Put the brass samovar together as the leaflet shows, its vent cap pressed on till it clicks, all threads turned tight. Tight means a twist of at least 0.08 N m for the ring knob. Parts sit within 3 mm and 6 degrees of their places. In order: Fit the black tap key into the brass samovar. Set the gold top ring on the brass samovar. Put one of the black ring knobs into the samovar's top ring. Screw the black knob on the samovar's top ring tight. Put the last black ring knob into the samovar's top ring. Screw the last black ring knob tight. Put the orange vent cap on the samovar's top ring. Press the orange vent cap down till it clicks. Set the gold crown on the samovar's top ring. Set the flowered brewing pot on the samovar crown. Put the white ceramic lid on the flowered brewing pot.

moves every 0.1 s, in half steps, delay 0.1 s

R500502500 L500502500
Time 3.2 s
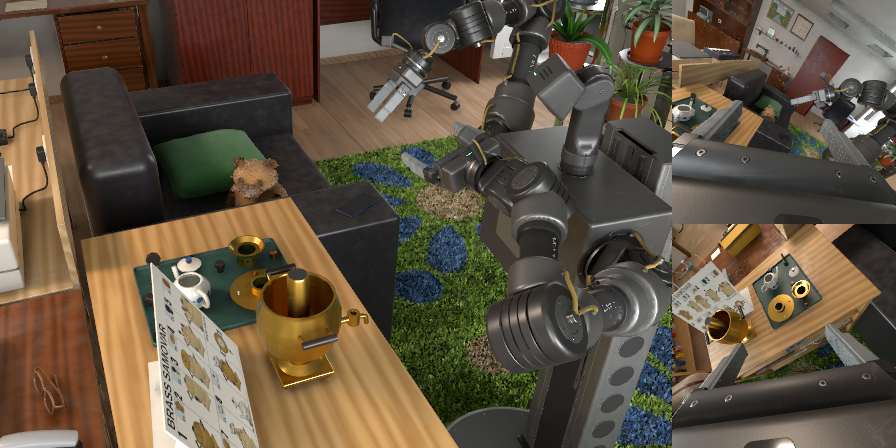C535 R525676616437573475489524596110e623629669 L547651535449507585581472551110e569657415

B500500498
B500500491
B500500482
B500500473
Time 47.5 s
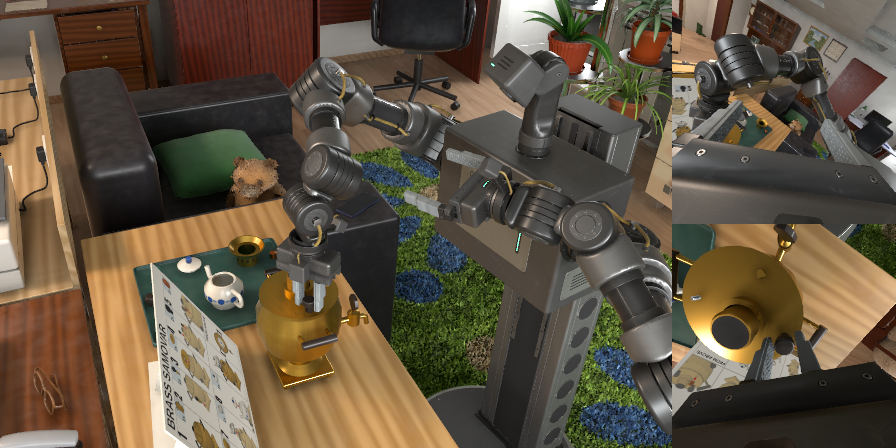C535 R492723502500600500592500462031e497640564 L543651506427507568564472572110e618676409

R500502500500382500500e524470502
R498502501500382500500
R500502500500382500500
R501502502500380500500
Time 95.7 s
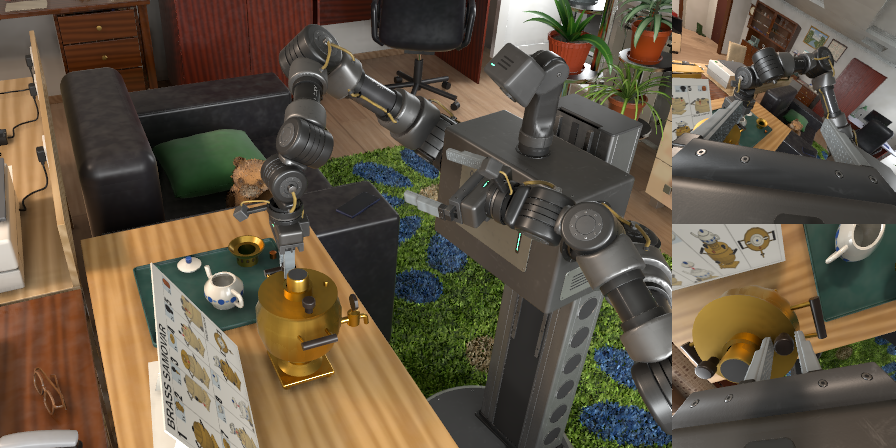C535 R480723530500600500463500593031e490633589 L543651506427507568564472572110e618676409

R501502502500390500500
R500502500500390500500e498502504
R500502500500390500500
R500502500500390500500
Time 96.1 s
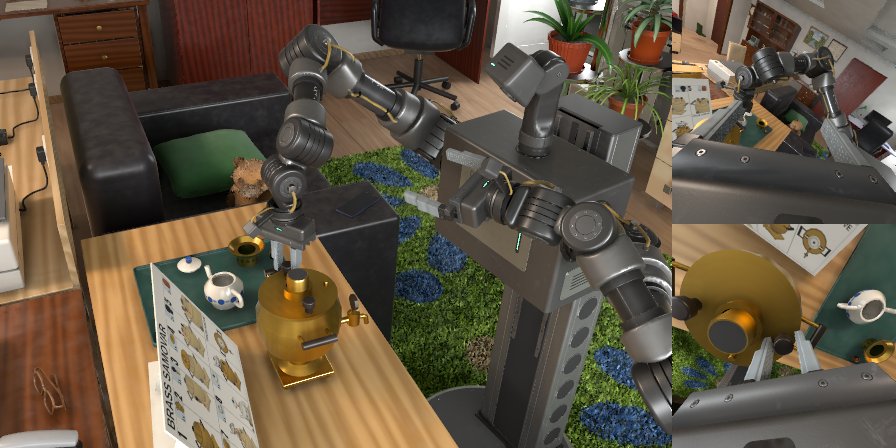C535 R480723529500600500406500533031e490633589 L543651506427507568564472572110e618676409

R500502500500392500500e501498502
R501502502500392500500
R501504502500394500500
R500502500500408500500e501498502
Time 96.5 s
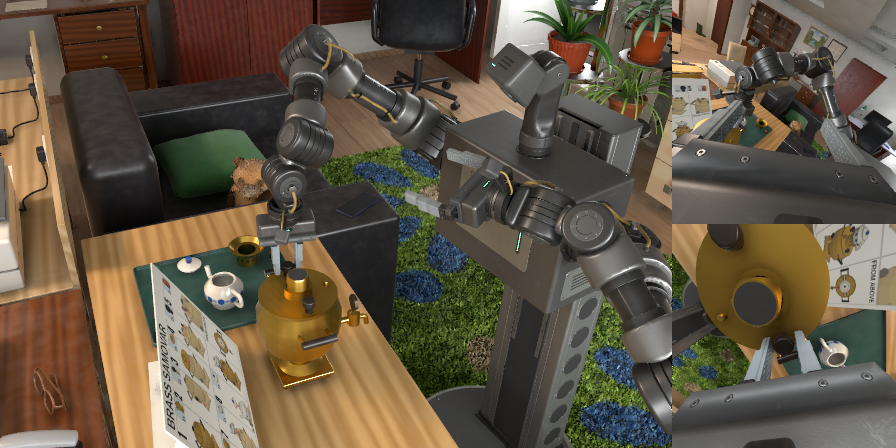C535 R480723529500600500409500460031e491632589 L543651506427507568564472572110e618676409

R500502500500428500500
R500502500500458500500
hold
hold
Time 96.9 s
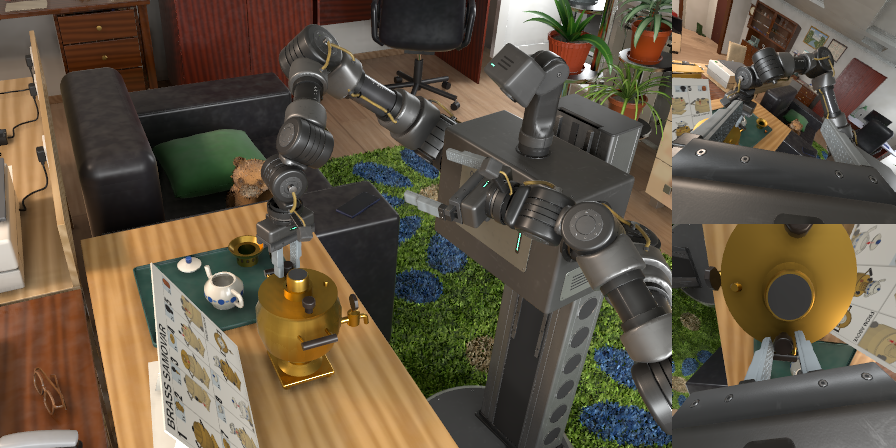C535 R480723529500600500427500431031e490633589 L543651506427507568564472572110e618676409

R500502500500500500500
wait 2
R501502502500522500476
R501502502500548500500
R500502500500572500500
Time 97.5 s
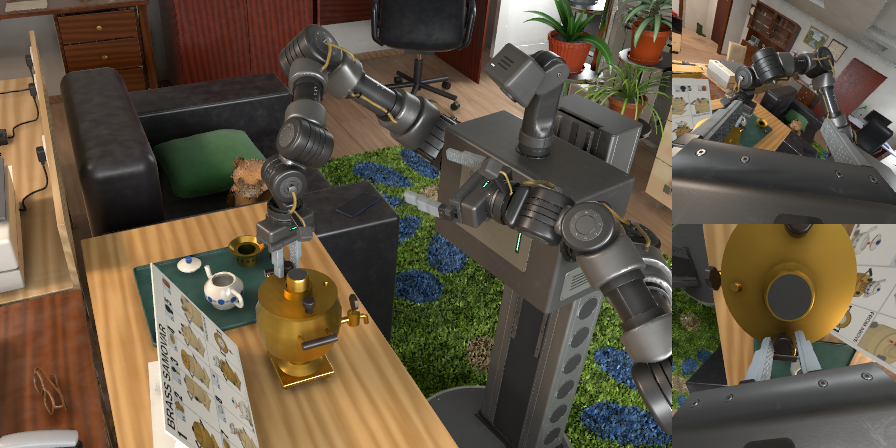C535 R480723529500600500424500435031e490633589 L543651506427507568564472572110e618676409

R498502501500586500500
R500502500500596500500
R500502500500596500500
R500502500500598500500
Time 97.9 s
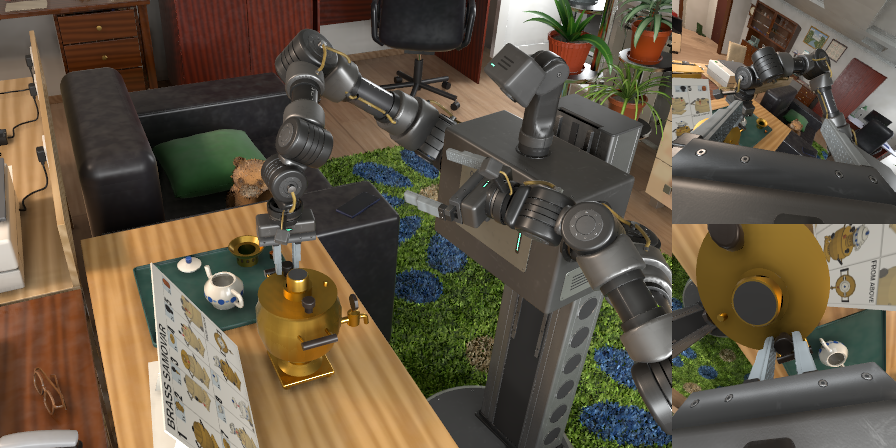C535 R480723529500600500400500494024e487637590 L543651506427507568564472572110e618676409

R500502500500598500500
R500502500500598500500
R500502500500598500500e495506504
R500502500500598500500e504492502
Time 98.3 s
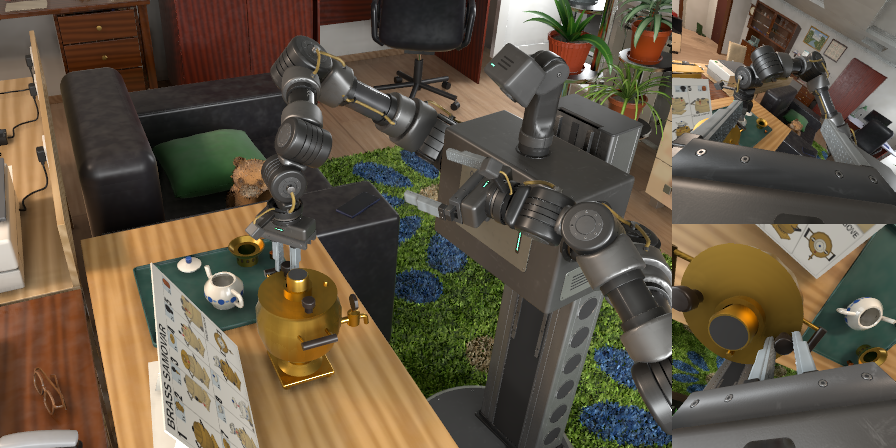C535 R480723529500600500414500550024e485640590 L543651506427507568564472572110e618676409

R500502500500596500500e507488502
R500502500500596500500
R500502500500596500500e504494502
R500502500500598500500e507490502
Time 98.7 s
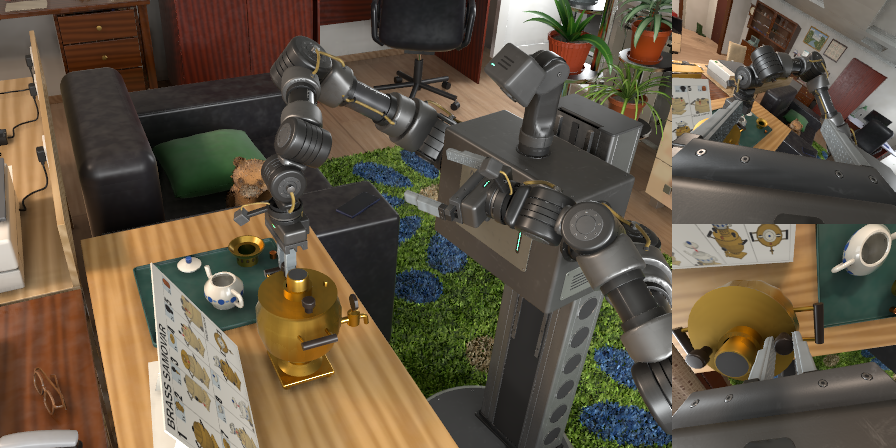C535 R480723530500600500464500593024e485640590 L543651506427507568564472572110e618676409

R500502500500596500500
R502502499500582500500
R500502500500566500500e504492502
R500502500500550500500e511482502
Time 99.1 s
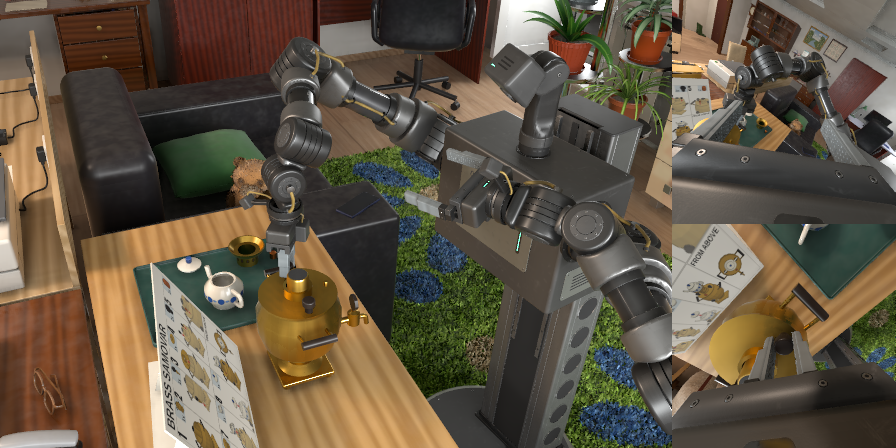C535 R480723529500600500527500596024e485641590 L543651506427507568564472572110e618676409

R500502500500538500500
R500502500500530500500
R500502500500530500500
R500502500500530500500
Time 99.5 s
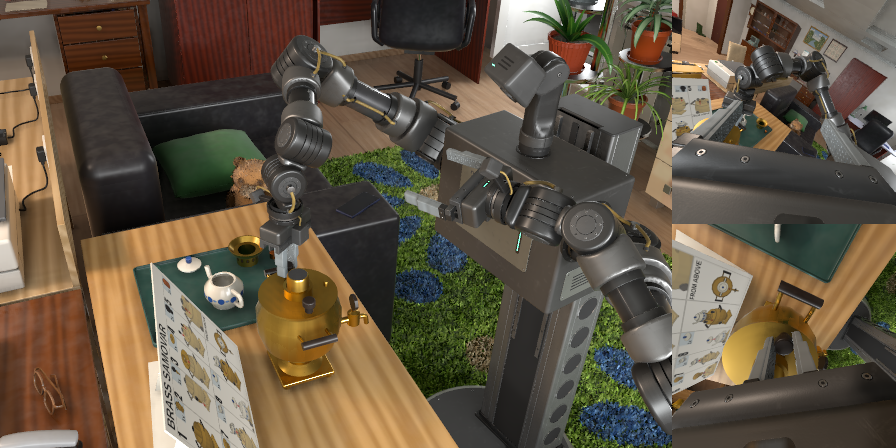C535 R480723529500600500554500584024e486639590 L543651506427507568564472572110e618676409

R500502500500530500500
R500502500500528500500
R500502500500528500500
R500502500500530500500
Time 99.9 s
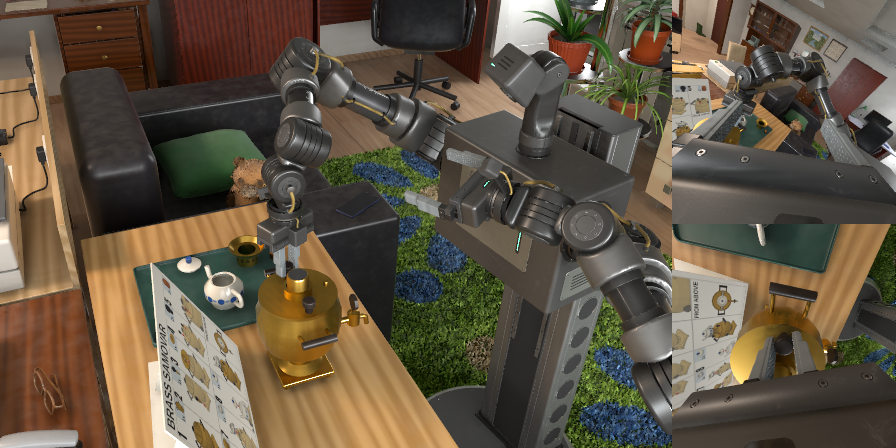C535 R480723529500600500570500571024e485641590 L543651506427507568564472572110e618676409

R500502500500530500500e504492502
R500502500500530500500e510484500
R500502500500530500500e514478499
R500502500500530500500
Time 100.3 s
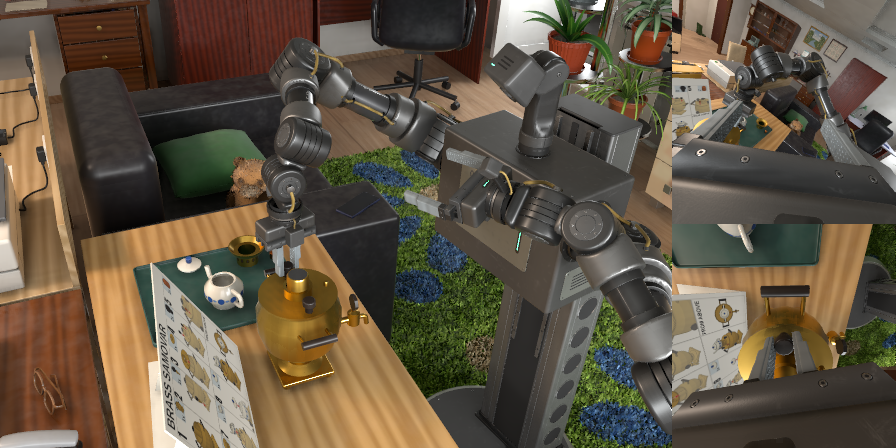C535 R480723529500600500583500555024e485640590 L543651506427507568564472572110e618676409

R500502500500530500500
R500502500500530500500
R500502500500528500500
R500502500500522500500
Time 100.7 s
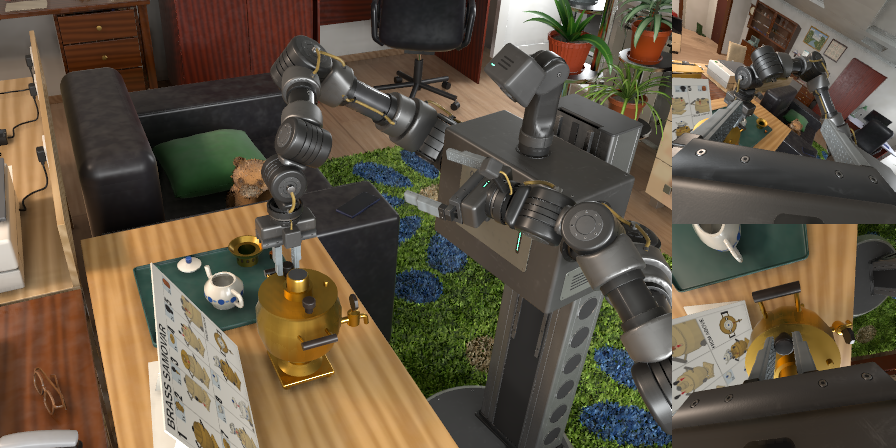C535 R480723529500600500593500537024e485640590 L543651506427507568564472572110e618676409

R500502500500516500500
R500502500500496500500
hold
hold
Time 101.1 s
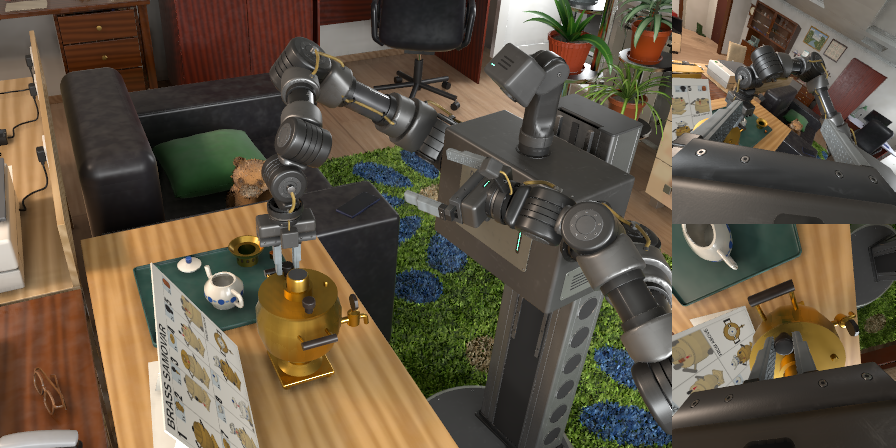C535 R480723529500600500596500528024e485640590 L543651506427507568564472572110e618676409

hold
hold
R501502502500506500500
R501502502500512500500
R501502502500518500500
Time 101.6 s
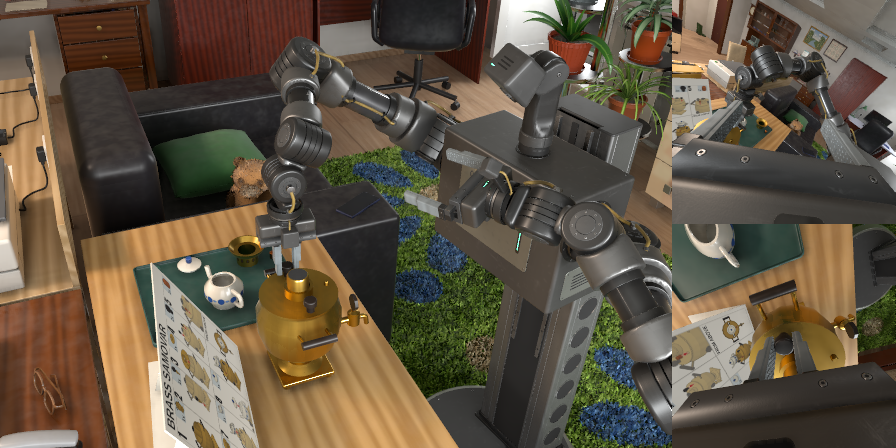C535 R480723530500600500596500528024e485640590 L543651506427507568564472572110e618676409

R500502500500518500500
hold
hold
hold
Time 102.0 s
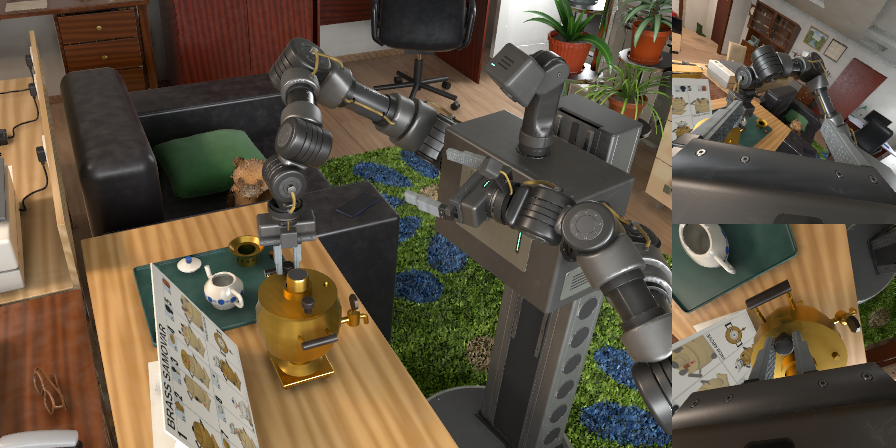C535 R480723530500600500598500520024e485641590 L543651506427507568564472572110e618676409

R499502498500502500510
R500502500500502500508
hold
hold
R500486500e515476504
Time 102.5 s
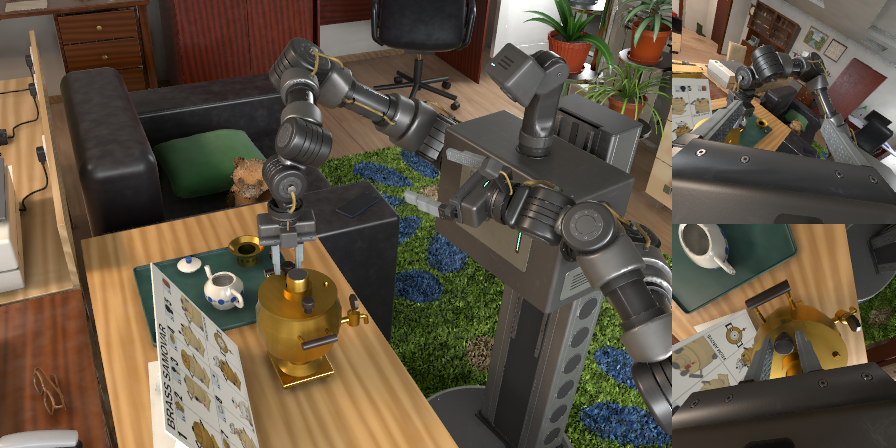C535 R480723530500600500598500519032e485641590 L543651506427507568564472572110e618676409

R500456500e532450506
R499428506496492505500e540438520
R498414514493480510500e540438540
R495424534491472514500e531446562
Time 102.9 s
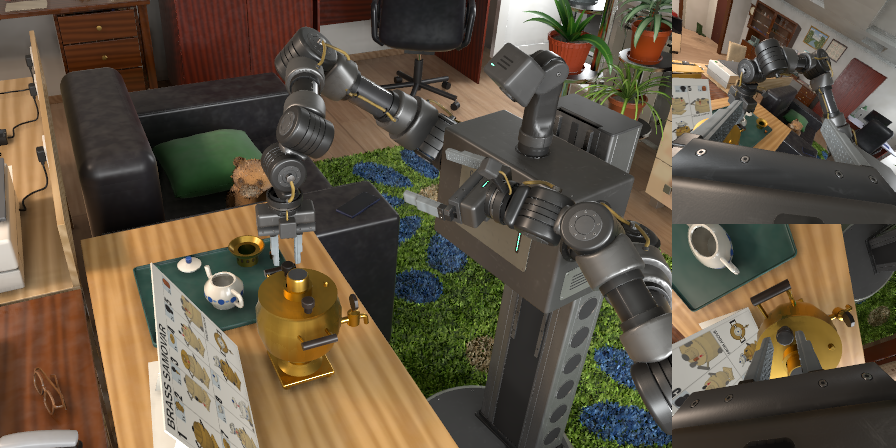C535 R480713530498600499597502522032e491631594 L543651506427507568564472572110e618676409

R491444549490468517500e521460579
R489470563491468519500e511476592
R488492571491466519500e504490596
R488510574494466519500e502500593
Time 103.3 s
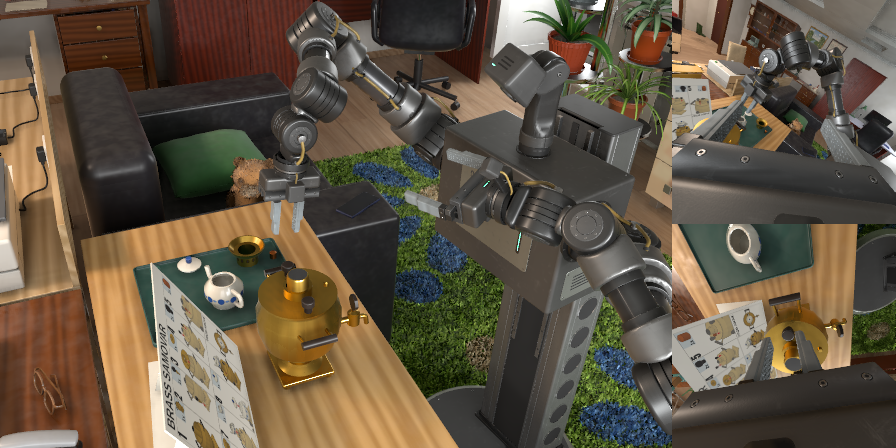C535 R478703538488599491591514540032e493626606 L543651506427507568564472572110e618676409

R489524576499466518500
R490532577503466518500
R491538579508464514500
R491544579511464512500
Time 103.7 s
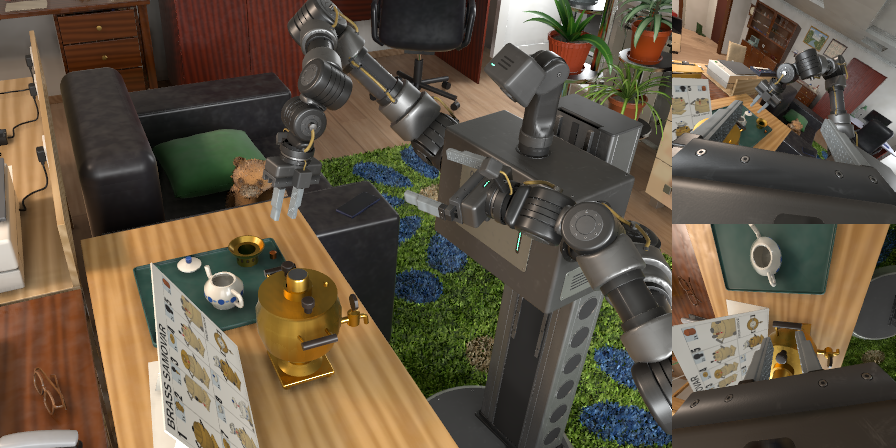C535 R476707556478596485574527562032e492630628 L543651506427507568564472572110e618676409

R491548576514464509500
R490550574515464506500
R490554574516464505500e496528552
R492556573516464505500
